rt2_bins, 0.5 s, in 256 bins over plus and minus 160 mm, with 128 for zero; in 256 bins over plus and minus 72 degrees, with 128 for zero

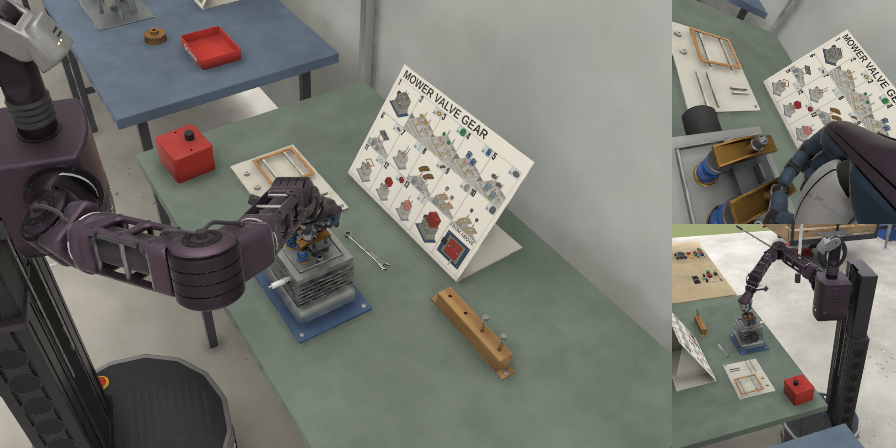R 478 -111 187, 0 -1 -100, 67 75 -1, 1, tips 15 28 90, 15 47 92, 5 37 53, -8 34 49, -18 34 44. Base. Camera 269 -965 1080, 20 68 -70, 96 -27 1

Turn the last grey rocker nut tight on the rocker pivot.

0 128 127 129 129 128 33 255 128 128 128 128 128 128 128 128 128 127 129 127 128 129 127 128 128 128
